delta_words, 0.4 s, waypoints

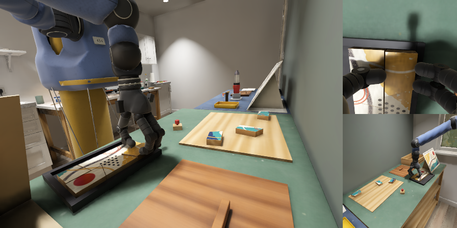R -111 208 425, 1 100 -1, 80 -1 -61, 42, tips 0 -33 159, 15 32 161, -15 32 161. Camera 242, -2 25 97, 100 7 0

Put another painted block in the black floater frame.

R down 1 close 4t500501500i500500501m500499500
